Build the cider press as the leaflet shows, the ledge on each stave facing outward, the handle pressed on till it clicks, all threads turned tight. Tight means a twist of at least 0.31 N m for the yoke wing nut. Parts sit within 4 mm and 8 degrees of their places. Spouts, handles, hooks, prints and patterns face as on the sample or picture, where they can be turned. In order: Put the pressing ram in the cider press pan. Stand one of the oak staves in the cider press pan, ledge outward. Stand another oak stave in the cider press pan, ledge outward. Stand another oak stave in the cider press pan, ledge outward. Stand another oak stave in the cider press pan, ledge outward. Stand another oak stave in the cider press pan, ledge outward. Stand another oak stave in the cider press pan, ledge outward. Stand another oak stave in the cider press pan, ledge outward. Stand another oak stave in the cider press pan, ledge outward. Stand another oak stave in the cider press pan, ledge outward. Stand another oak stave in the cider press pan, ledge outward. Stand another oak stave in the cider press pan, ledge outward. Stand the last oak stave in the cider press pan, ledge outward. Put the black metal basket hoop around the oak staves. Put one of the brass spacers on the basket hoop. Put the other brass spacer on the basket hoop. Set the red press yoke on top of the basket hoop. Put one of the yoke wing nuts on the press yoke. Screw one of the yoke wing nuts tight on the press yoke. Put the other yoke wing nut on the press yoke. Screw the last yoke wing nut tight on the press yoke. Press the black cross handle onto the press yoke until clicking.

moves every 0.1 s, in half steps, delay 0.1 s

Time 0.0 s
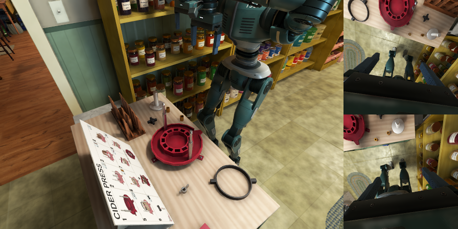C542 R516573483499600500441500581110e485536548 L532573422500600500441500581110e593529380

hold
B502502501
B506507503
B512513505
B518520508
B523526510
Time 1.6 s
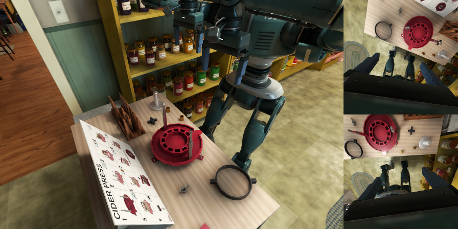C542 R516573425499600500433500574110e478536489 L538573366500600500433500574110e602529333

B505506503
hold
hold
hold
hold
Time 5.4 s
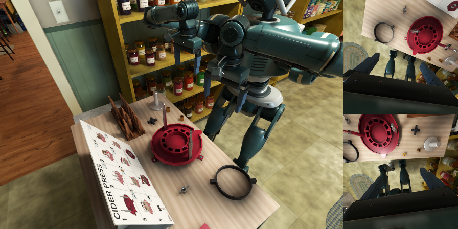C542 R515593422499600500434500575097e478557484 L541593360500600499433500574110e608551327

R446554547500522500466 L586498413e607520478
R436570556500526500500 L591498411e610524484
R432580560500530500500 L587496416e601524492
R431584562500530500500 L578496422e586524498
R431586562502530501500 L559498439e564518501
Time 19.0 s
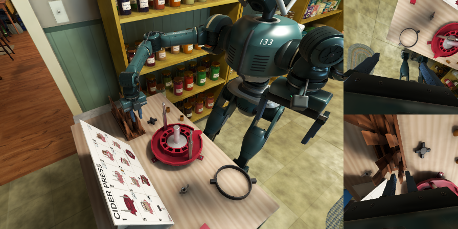C542 R455648405500600500585500553026e475583476 L572592329500600500433500574110e644560322

hold
hold
hold
hold
hold
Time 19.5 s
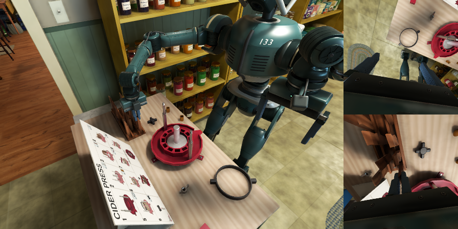C542 R455649405500600500585500553007e475583476 L572592329500600500433500574110e644560322

R500492500
R500472500
R507454492500510500500
R523442479500530500500
R542442462500552500500
R558450450500572500500
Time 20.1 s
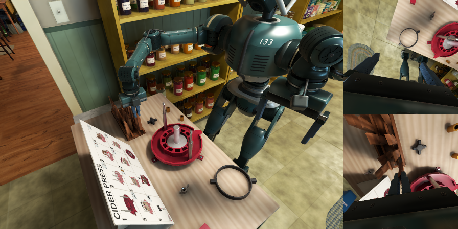C542 R457640403500600500589500545007e475579475 L572592330500600500433500574110e644560322

R567462442501586498500e507478451
R572474437500592500500e509480443
R571480439500592500500
R571486439500590500500
R569488438500592500500
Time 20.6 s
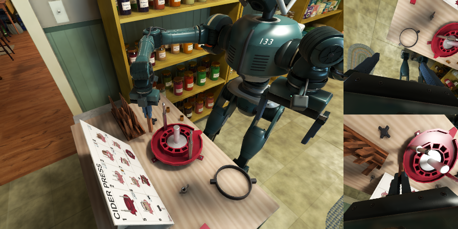C542 R474631388500600500596500472007e477574463 L572592329500600500433500574110e644560322

R572492437500592500500
R571492439500592500500
R571494439500592500500
R565498442497586501500
R555504451499572502500
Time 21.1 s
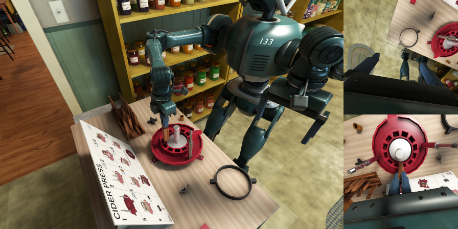C542 R494629370500600500538500407007e485573443 L572592329500600500433500574110e644560322

R543510465500556500500
R525516480500534500500
R510516490498516499500
hold
R500504500
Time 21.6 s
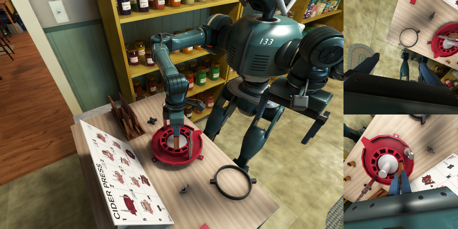C542 R502631364500600500503500400007e488574437 L572592329500600500433500574110e644560322

hold
hold
R500502500
R502506501
R502510501
R502510501
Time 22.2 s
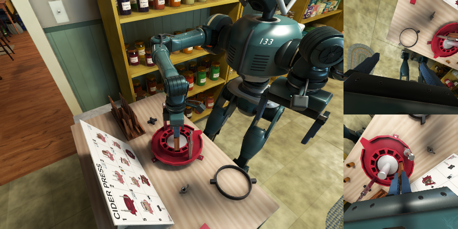C542 R502633364500600499503499400007e488575437 L572592329500600500433500574110e644560322

R502512501
R502512501
R500512500
R500512500
R500512500
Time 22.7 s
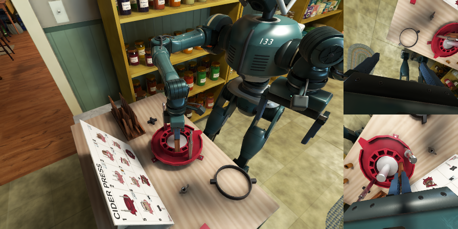C542 R503636364500600499503499400007e488576437 L572592329500600500433500574110e644560322

R500512500502500501500
R500512500
R499512502
R499512502
R499510502
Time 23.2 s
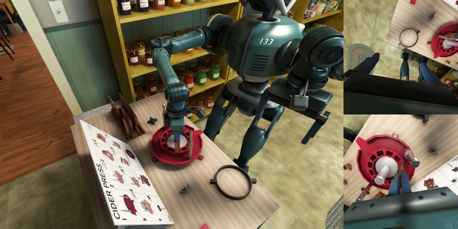C542 R503639364500600499503499400007e488578437 L572592329500600500433500574110e644560322

R499512502
R499512502
R499510502
hold
hold
R500500500500500500500
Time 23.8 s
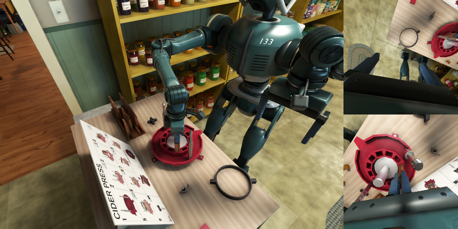C542 R503641364500600499503499400007e488579437 L572592330500600500433500574110e644560322

hold
hold
hold
R500500500500500500519
hold
hold
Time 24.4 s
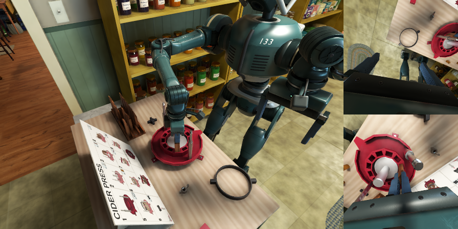C542 R503641364500600499503499400011e488579437 L572592329500600500433500574110e644560322

hold
hold
R500488500
R499470502502502501500
R486452508502508501500
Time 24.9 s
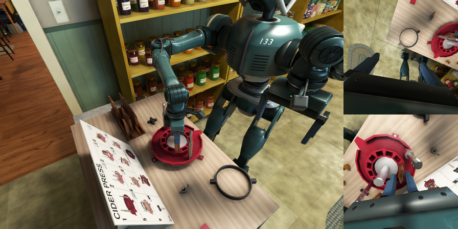C542 R503639364500600499503499400026e488579437 L572592329500600500433500574110e644560322

R471444516500514500500
R443458532500526500500
R419480546500540500500
R400504556501548498500
R392516561501552498500
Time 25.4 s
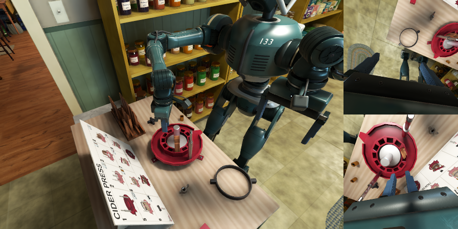C542 R489630372500600499480499402026e484574445 L572592329500600500433500574110e644560322

R389524562502554501500
R389526563502554501500
R391526563502552501500
R388524563500554500500
R397522557500550500500
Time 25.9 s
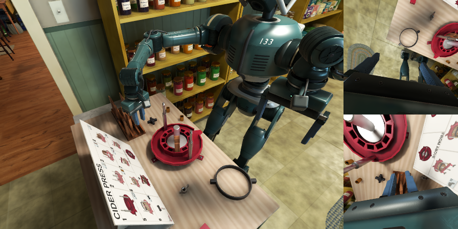C542 R460636388500600500436500423026e478577459 L572592329500600500433500574110e644560322

R410520550500544500500
R430514539502534501500
R452510528502524501500
R476506514500512500500
hold
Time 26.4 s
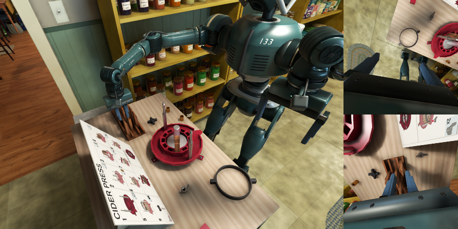C542 R441640399501600501415501447026e477579464 L572592329500600500433500574110e644560322

hold
hold
hold
hold
R502516497501500503500
R503534495
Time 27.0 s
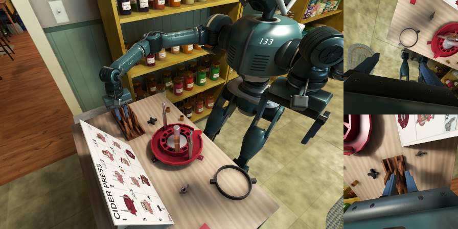C542 R441640399501600500415501448026e477580464 L572592329500600500433500574110e644560322

R502542497499498502500
R498538499
R499522502
R500508500
hold
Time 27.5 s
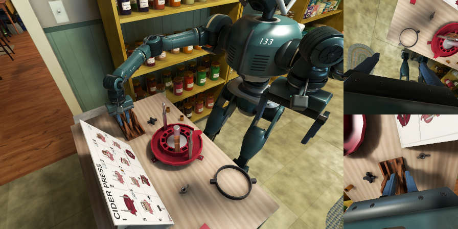C542 R441648399500600500415500447026e477583463 L572592329500600500433500574110e644560322

hold
R500500500500500500475
hold
hold
hold
hold
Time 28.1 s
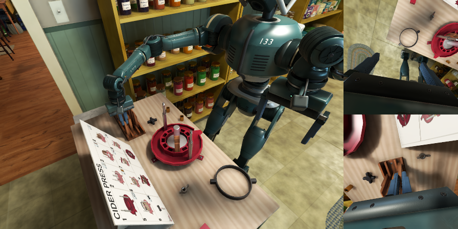C542 R441648399499600500415500447007e477583463 L572592329500600500433500574110e644560322

hold
R500490500
R501470498500498500500
R508454493500482500500
R521446487500456500500
R535450478500434500500
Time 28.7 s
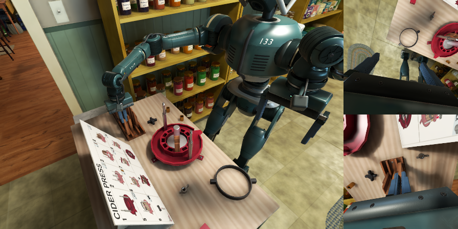C542 R442643398500600500418500443007e477581464 L572592329500600500433500574110e644560322

R543460473500418500500
R548472472500410500500
R549478470500406500500
R549482470500406500500e504484484
R548486472501408498500
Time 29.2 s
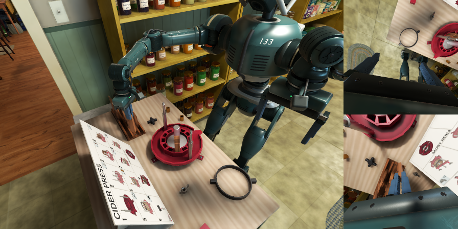C542 R453633391499600500477499403007e477577462 L572592329500600500433500574110e644560322

R549488470501406498500
R548490472498406499500
R549492470498406499500
R546492471500406500500
R549494470500406500500
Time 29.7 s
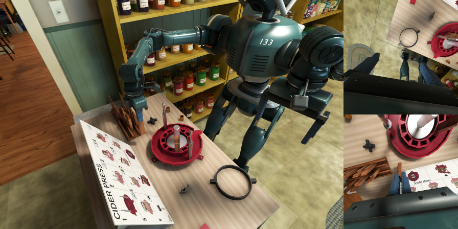C542 R465630384500600499557499418007e478575458 L572592329500600500433500574110e644560322

R548494472500408500500
R548496472500406500500
R548496472500406500500
R548496472500408500500
R546496471500408500500
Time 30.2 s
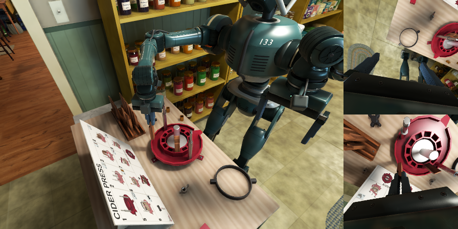C542 R478629376500600500600500490007e481575451 L572592329500600500433500574110e644560322

R549498470500406500500
R548500472501406498500
R545502473501410498500
R542506475498418499500
R534512480498436499500
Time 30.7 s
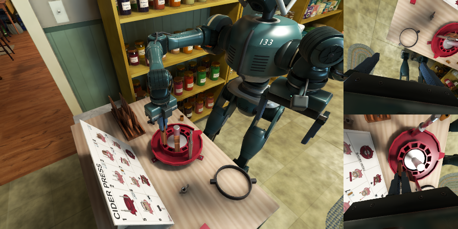C542 R490629369500600501574500567007e485575443 L572592329500600500433500574110e644560322

R520516488500460500500
R507514495500482500500
hold
hold
R500500500
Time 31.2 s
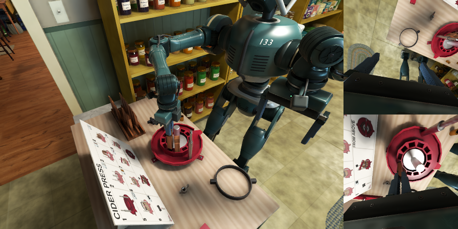C542 R495632366500600500548500588007e487577440 L572592329500600500433500574110e644560322

hold
R500502500
R498506499
R499512497
R499512497
R499512497
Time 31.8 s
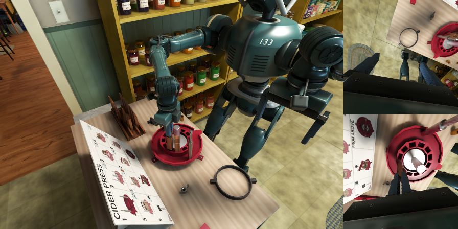C542 R495633365500600500548500588007e487577440 L572592329500600500433500574110e644560322

R500512500
R500512500
R500512500
R500512500
R500512500
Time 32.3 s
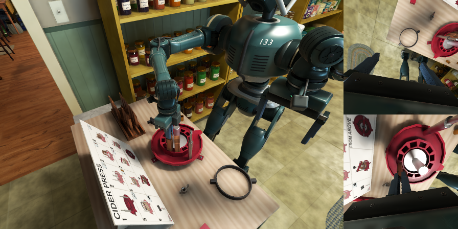C542 R495636365500600500548500588007e487579439 L572592329500600500433500574110e644560322

R500512500
R500512500
R500512500
R500510500
R500510500
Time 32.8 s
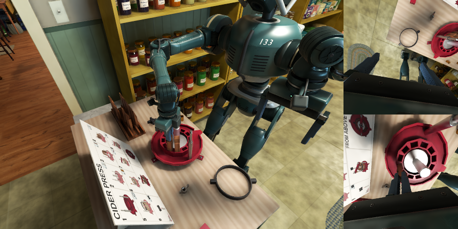C542 R495640365500600500548500588007e487580439 L572592329500600500433500574110e644560322

R500510500
hold
R500504500
hold
hold
R500500500
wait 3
R500500500500500500519
hold
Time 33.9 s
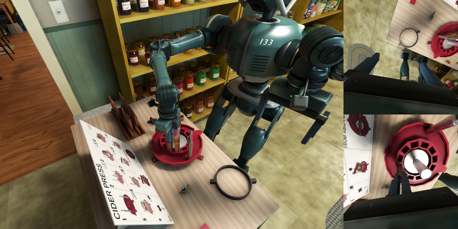C542 R495641365500600500548500588007e487581439 L572592329500600500433500574110e644560322

hold
hold
R500498500
R497486501
R495472504
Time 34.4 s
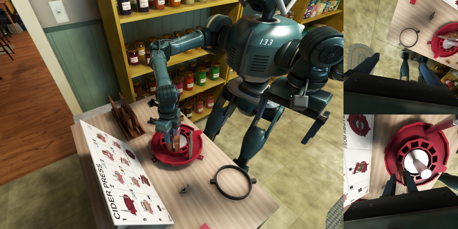C542 R495641365500600500548500588026e487581439 L572592329500600500433500574110e644560322

R480464516500502500500
R462466531500506500500
R439480551500510500500
R422496566500510500500
R410508573500512500500
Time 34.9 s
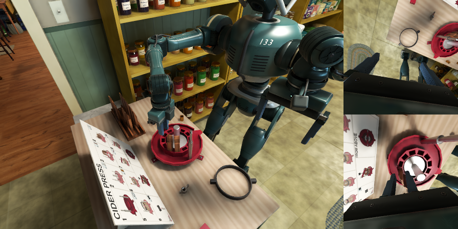C542 R487633371500600500551500586026e483578446 L572592329500600500433500574110e644560322

R408512577500514500500
R408514577502514501500
R409514575502512501500
R409516575500512500500
R409516575500514500500
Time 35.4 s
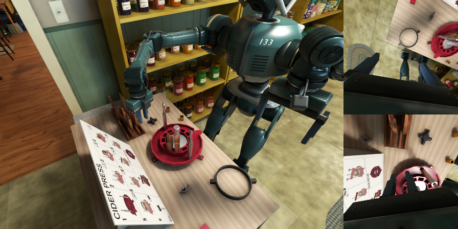C542 R464636391500600500561500579026e477579465 L572592329500600500433500574110e644560322

R421514568500512500500
R431510557502510501500
R446508543502508501500
R463506529500506500500
R482502515
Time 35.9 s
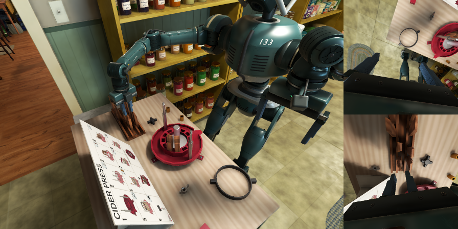C542 R444639408500600500568500573026e475581476 L572592329500600500433500574110e644560322

hold
hold
hold
R500518500
R500534500
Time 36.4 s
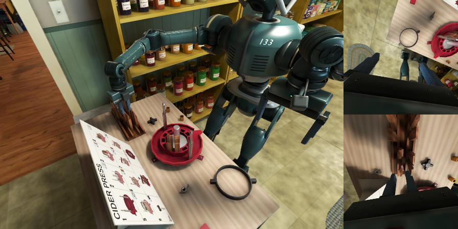C542 R442640410500600500569500572026e475581477 L572592329500600500433500574110e644560322

R500544500502500501500
R499538497
R501524498
hold
hold
